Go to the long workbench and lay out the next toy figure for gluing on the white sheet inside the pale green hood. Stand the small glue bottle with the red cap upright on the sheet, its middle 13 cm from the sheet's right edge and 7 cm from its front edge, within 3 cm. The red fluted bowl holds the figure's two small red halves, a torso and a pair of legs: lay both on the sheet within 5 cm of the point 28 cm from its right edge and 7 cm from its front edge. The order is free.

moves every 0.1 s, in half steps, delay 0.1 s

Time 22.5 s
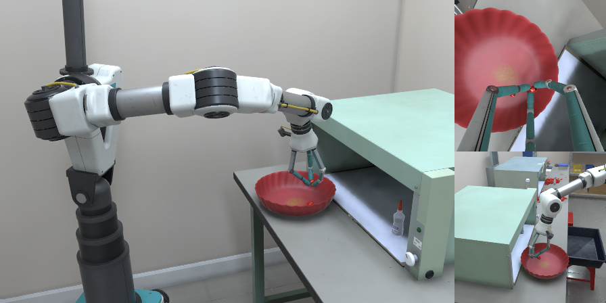C522 R559654571519596523595476522011t500494698i514507699m488507699e490558490

R518482478509510496500
R533472459518518492500
R542468446525524490500
R548470440530530489500
R550478440532532487500
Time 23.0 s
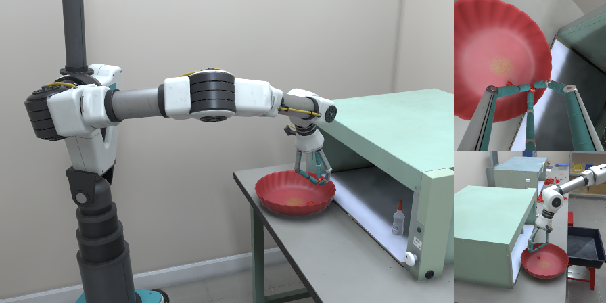C522 R565650565525592530595471509011t500494698i514507699m488507699e489558482

R551484444532534485500
R552492449534534486500
R551500453532532487500
R550508457532530487500
R544510463526526488500
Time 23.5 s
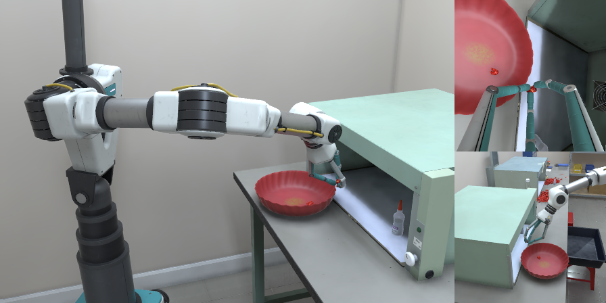C522 R577647554542581542591464480011t500494698i514508699m488507699e484562467

R541514469523524491500m508498497
R551518469523524491500
R565528469525526490500
R572538474519520490500m507497498
R569542486
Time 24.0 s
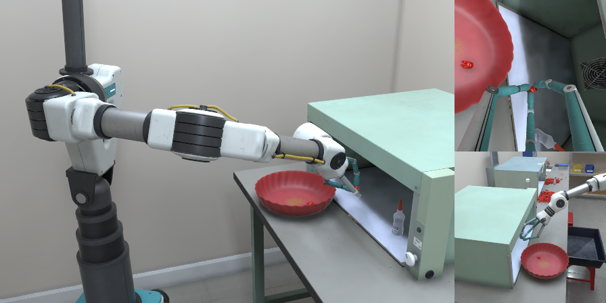C522 R589651548555569547583463458010t500494698i513508699m490508699e482572461

R555538503t500503499i495497498m504497498
R540536514t500502500i497497499m502498499
R533538525
R532544528i498498499
R528542528m501498500
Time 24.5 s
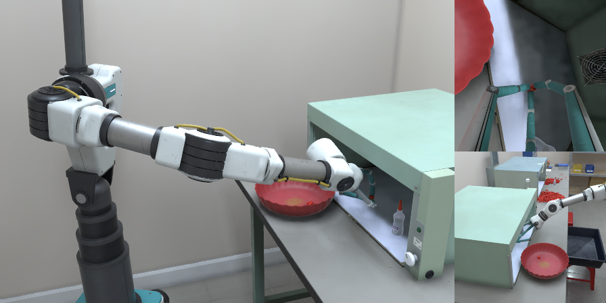C522 R600659548557567547581463454010t500493699i513507699m490507699e484586468

R521534522
R511518513
R504508507
hold
Rt500503499i497496499m502497499
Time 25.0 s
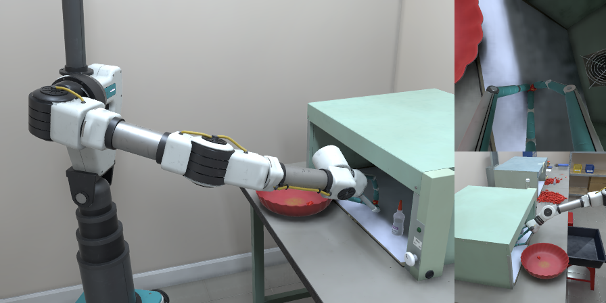C522 R604665551558567547581463454010t500494699i513508699m491507699e485593477

Ri495496499m502496499
Rt500504498i494496498
Rt500502499i497498499m500498500
R498498501t500500501i500500499m499500500
R498496501t500499500i501501500m499501500
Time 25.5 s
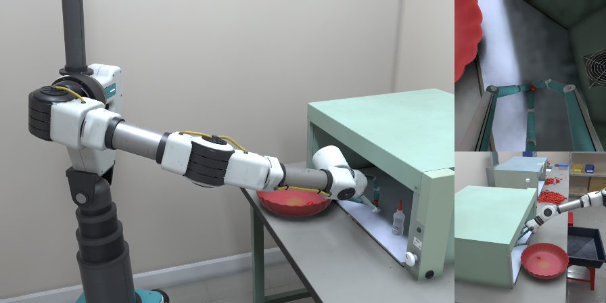C522 R604665551558567547581463454009t500494699i514507699m491507699e485593477

R498494501t500498500i502501500m498501500
R492488498t500497500i502501500m497501500
R483478492t500497500i502501500m497501500
R470460480t500488500i507504500m492504500e493458451
R454442468t500483500i511507500m487506500e487434427
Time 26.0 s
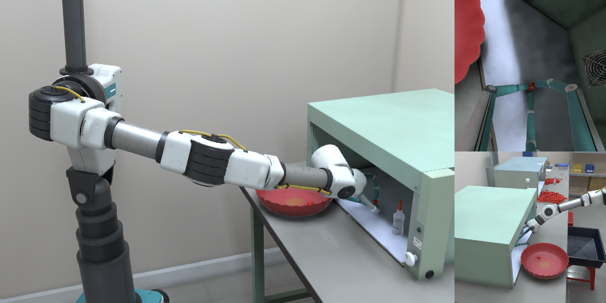C522 R602662550558567547581463454021t500487699i518510699m486510699e485590473

R432430465t500481501i514509501m485507501
R411426468500500502500i509506500m491504501
R403434484492496508500i503502500
R405448501482492516500i498499500
R417466519472488522500i497498500
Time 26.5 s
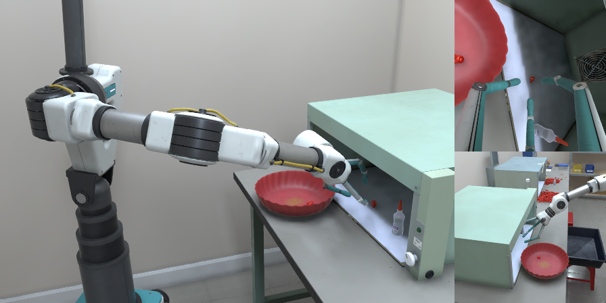C522 R588650544557568546581463455053t500468700i531518699m473516700e481573459

R431480528465486526500
R442490533462486528500
R450494537462484528500
R454498536462484528500
R456500539463484526500
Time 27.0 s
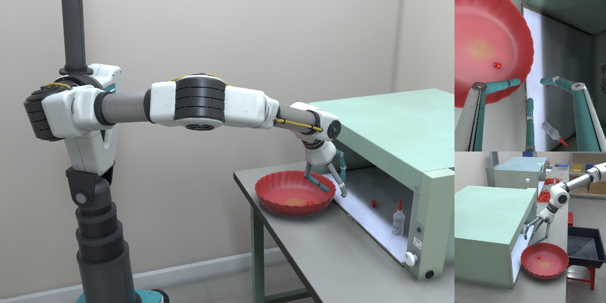C522 R573649550537588531592470474051t500468700i528516699m473516700e485556470

R456502539463486526500
R455504541463486526500
R453510540463486526500
R451518541463484526500
R456526537467486525500
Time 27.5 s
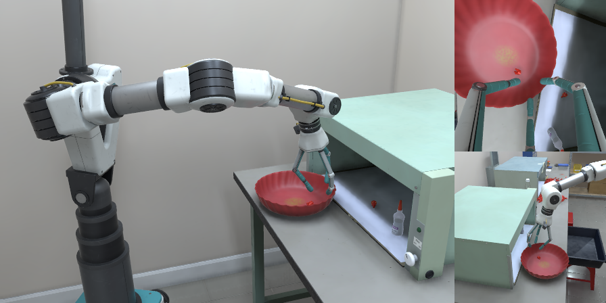C522 R564651555520597512598482488051t500468700i528516699m473516700e488553485

R466532531472490520500
R479528520480494514500
R487518509
hold
hold
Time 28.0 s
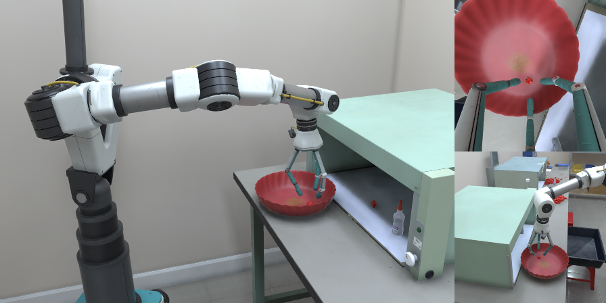C522 R558657559508600497600492496051t500468700i528516699m473516700e490557501

hold
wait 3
R499510504502498500500t500506500i496498500m504497500
R499522504501496502500
R499536506503496503500t500506500i496498500m504498500
R499544506501496502500t500506500i496498500m505498500
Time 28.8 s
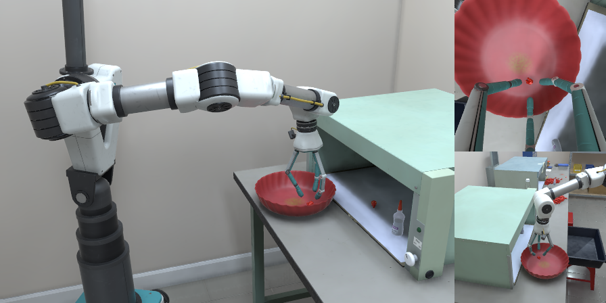C522 R558659559507600498600493498042t500474700i525514699m476513699e491560502

R499542504501498502500t500506500i496498500m504498500
R498536501t500506500i496498500m504498500
R498522501t500506500i496497500m504497500
R498512501t500506500i496497500m504497500
Rt500505500i496498500m504498500
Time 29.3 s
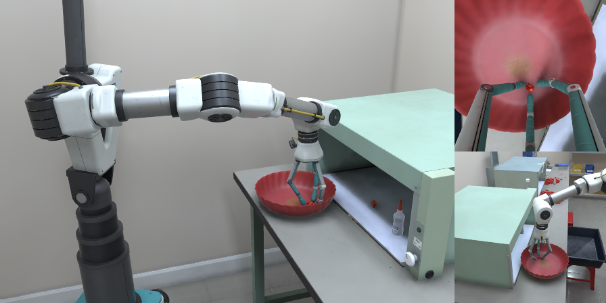C522 R558666559506600499600494499027t500483700i519511699m482511699e491564503

Rt500504500i496498500m504498500
Rt500504500i496498500m504498500
Rt500503501i496498500m504498500
Rt500503501i496497500m504498500
Rt500504501i501500500m500500499
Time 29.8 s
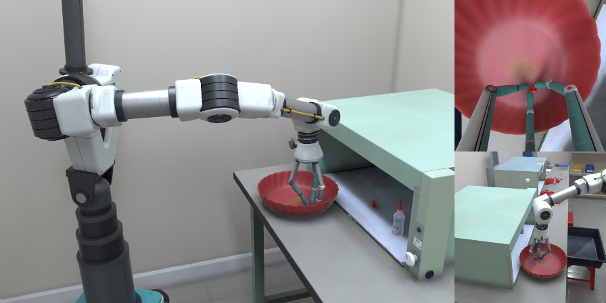C522 R558666559506600499600494499014t500491699i514508699m487507700e491565503

Rt500502499i496497498m505497498
Rt500503498i492495497m509495497
hold
Ri493498498m508496498
hold
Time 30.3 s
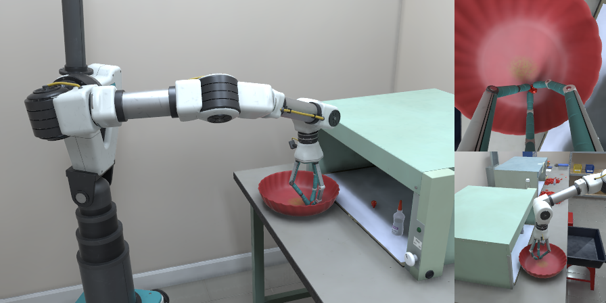C522 R558666559506600499600494499010t500494698i513506699m488507699e491565503

R498502501i493499498
R498490500
R499476498500500498500
R502458490510504492500i493499498
R504444483518508486500
R503444478523510481500
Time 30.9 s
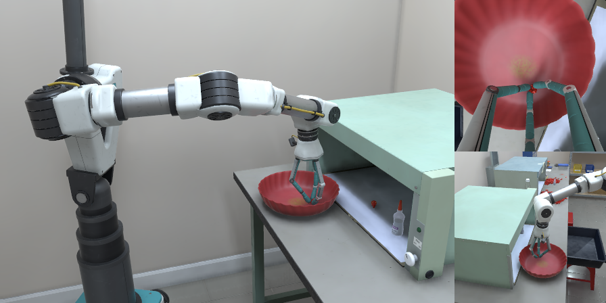C522 R559661558509600502600491497010t500494698i512507699m487506700e491560497

R503450478523510483500m509498497
R501466488517508488500
hold
hold
hold
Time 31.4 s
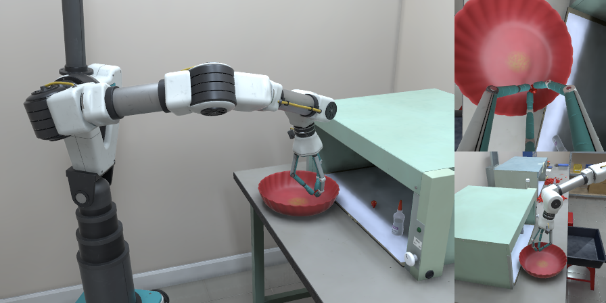C522 R560655556518598513598483490010t500494698i513507699m488506699e489555485

R498498501
Rt500501500i493499498
R503492495502500499500
R512484486507502496500
R526472471515506489500
R539466458523512481500
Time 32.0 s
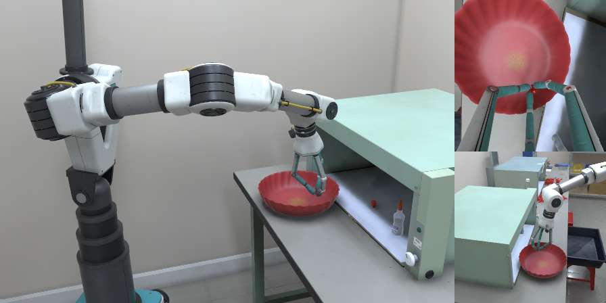C522 R562653554520597516598482489010t500493699i512507699m488506699e488555482

R547466450530514477500
R552474447535516474500
R554486449538516472500
R556496456538518472500
R553504461535516474500
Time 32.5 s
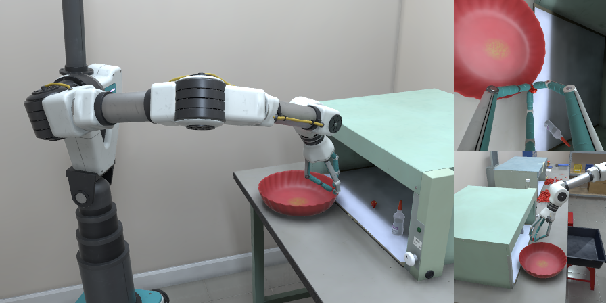C522 R572648546537587532592471474010t500493699i512507699m488506699e484557466

R546508470528514478500m509499497
R545516474526512480500
R555524476526512480500
R565536479525512481500t500503499i497496499m503497499
R571544487518510486500
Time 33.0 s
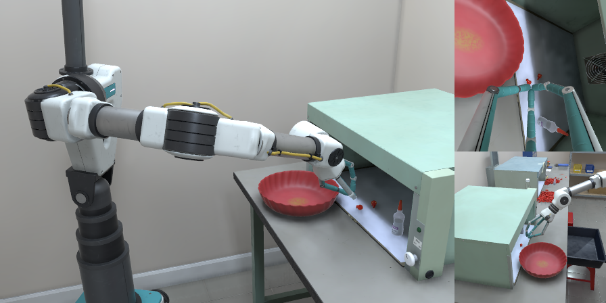C522 R584650540553572545584464459002t500495698i507506697m495505697e480569455

R558540498t500502501i501499502m498499502
R534524504503502495500i501500502m499499502
Rt500502501i499499502m500498502
R501500502t500502500i497498501m502497501
Ri496497500m504497500
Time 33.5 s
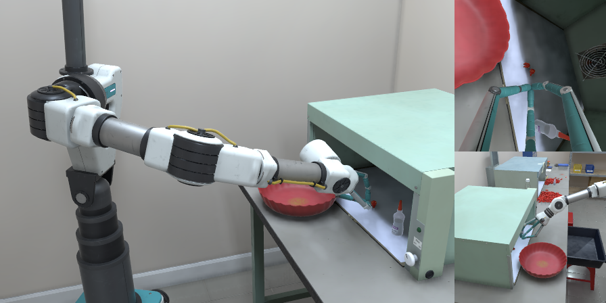C522 R594656539557567547581463454001t500495700i507505700m494504700e480583458

Ri499499499m501498499
Rt500506498i495496497m505496497
R504498509500508500500t500502498i498498498m502498498
R511500521500518498500t500491500i507504500m493503500
R517502533500528498500t500481500i515508500m484508500
R517502539500536498500t500480500i516509500m483509500
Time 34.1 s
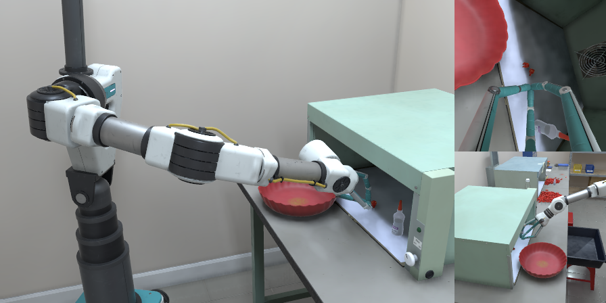C522 R595656540559567545579463451002t500493699i507504699m494504699e481581460

R517502539500540498500i510506500
R516502537500540498500t500496500e537394624
R514502534500538498500e528416628
R514502536500540498500e519456614
R514502545500542500500e516498596
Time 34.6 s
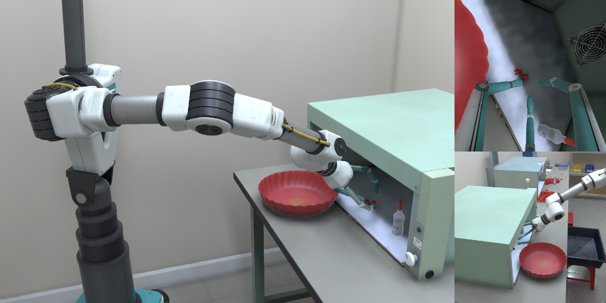C522 R599658547570565530564462433040t500474700i523513699m477513699e488561480

R511502546499546504500e513528581
R508504543498548508500e511546575
R503502540500548510500e507550572
R497504536500546510500e504552575
R493504535500544510500e501548581
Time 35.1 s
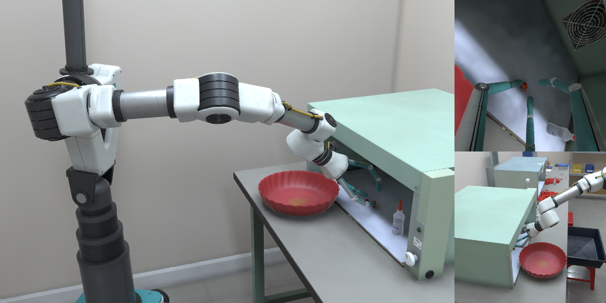C522 R602659554573568508542464417040t500474700i523513699m477513699e491564497

R491506535498540508500e497548580
R491506527499528506500
hold
hold
hold
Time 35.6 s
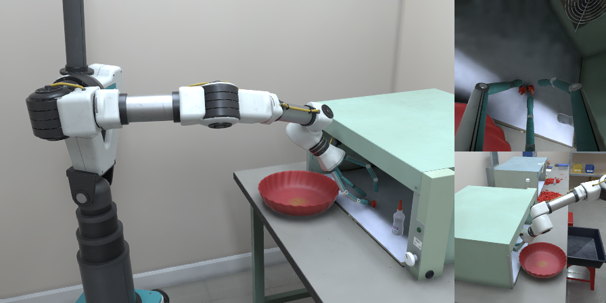C522 R601661558569572490523465409040t500474700i523513699m477513699e491571510

hold
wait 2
R496506501t500504500i497498501m503498501
R496514501t500504499i496497499m504498499
R493520502t500502500i499499500m501500500
R495518503i499500500m501500500
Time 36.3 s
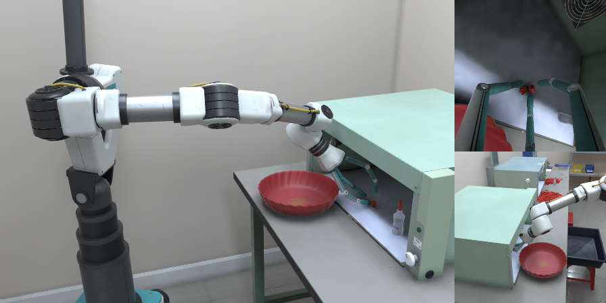C522 R601662558569572490523465409034t500477699i520512699m479512699e491572511

R496512501
hold
hold
R498504500t500503500i498498500m502499500
Rt500505500i496497500m507496500
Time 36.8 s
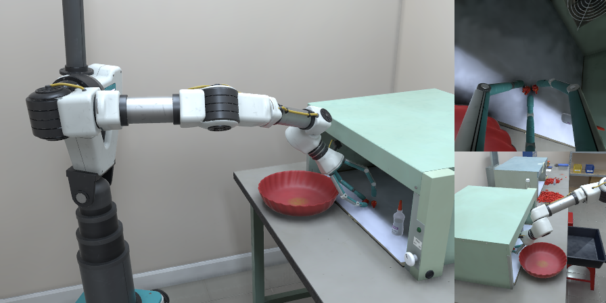C522 R601664559569572490522465409031t500478699i519511699m480512699e491573511

R498506500m504497500
Rt500504500i496498500m504497500
Rt500504500i496498500m503498500
Rt500501500i497498499m503498499
Rt500502499i496498498m504496498
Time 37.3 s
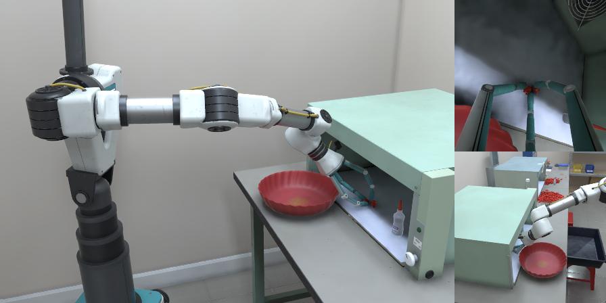C522 R601665559569572490522465409018t500485699i513508699m487509699e491574511

Rt500503499i496498498m505495498
hold
Ri498499500
R498496500
R498492500
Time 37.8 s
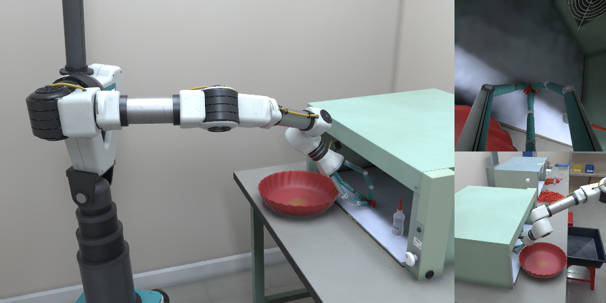C522 R601665559569572490522465409013t500486698i509505697m488508699e491574511

R498486500
R498482500
R498484501
hold
hold
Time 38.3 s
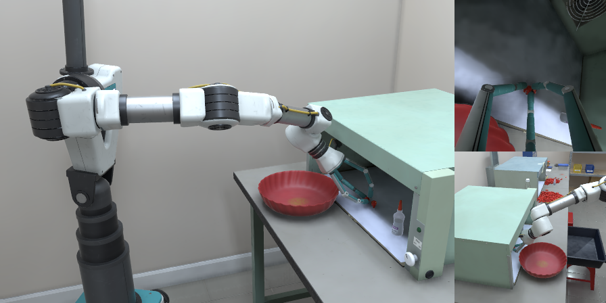C522 R601663558569572490522465409013t500485699i508505698m488508699e491572511

hold
hold
hold
R496498501m502495499
hold
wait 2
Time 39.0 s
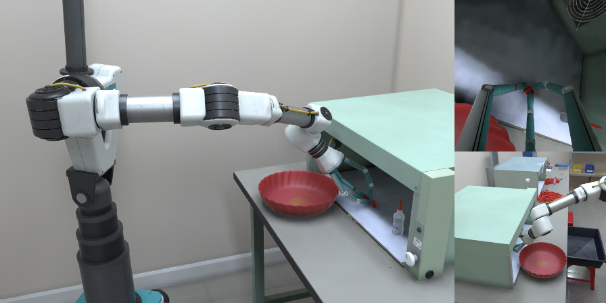C522 R600663558569572490523465409013t500485699i508505698m487508699e491572511

R496496491500508500500
R494498482500514500500
R493500471500520500500
R491504469500522500500
R492508475500518500500
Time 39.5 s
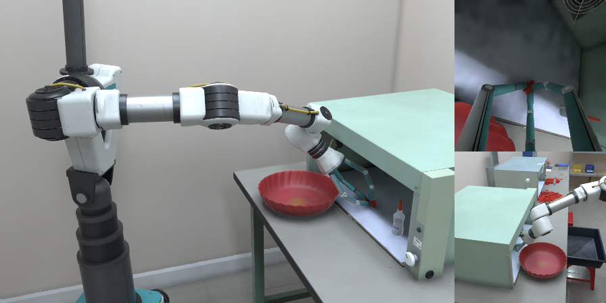C522 R600663554567572484514465407013t500485699i508505698m487508699e491572511

R494512484
hold
R499504498
hold
hold
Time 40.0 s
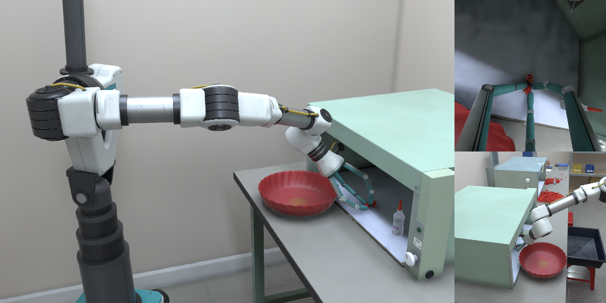C522 R599665552567572481510466407013t500485699i508505698m487508699e491573512

hold
Rt500501500m502498499
R498496501t500499500m500499500
R498494501i501501500m499500500
R498490500498498500500t500498500i502501500m498501500
R498480491498494493500t500498500i503502500m498501500e503490480
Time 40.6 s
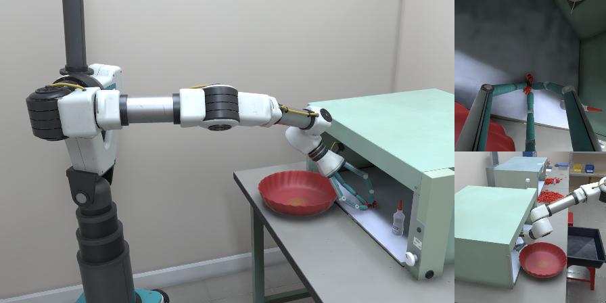C522 R599665552567572480510466407015t500484699i509505698m486508699e491573512

R499470479495488486500t500497500i503502500m497501500e502472457
R496464458496476483500t500491500i510505501m493504500
R492462440498466483500t500486500i515508501m489506500
R480462431499458485500t500490500i513507501
R463462431499456487500t500495501m494503500
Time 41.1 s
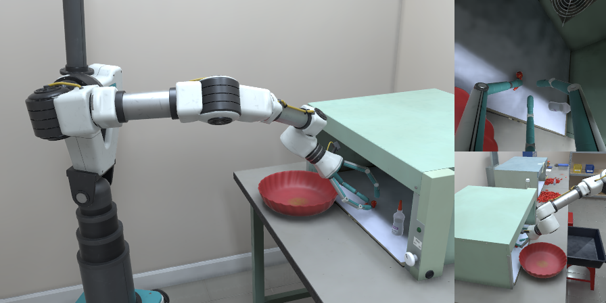C522 R600658545575565489519462410042t500471699i523513699m476514699e491566501

R438454435499462494500m498501500
R415444442499470498500
R395434448500474502500i501501501
R385432455499472506500
R384434459499474506500e438418398
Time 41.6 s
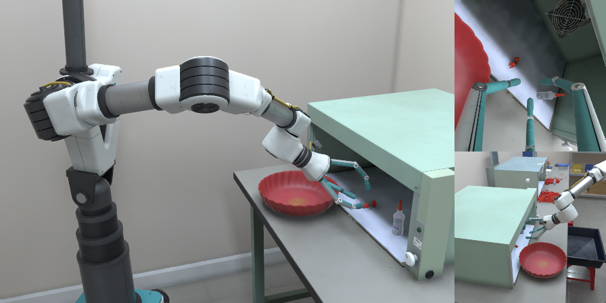C522 R585648534578562508539461417050t500469700i527516699m473515699e485550475

R392440463499476506500e438426415
R412452472499482504500
R435464480499488504500
R461480490
hold
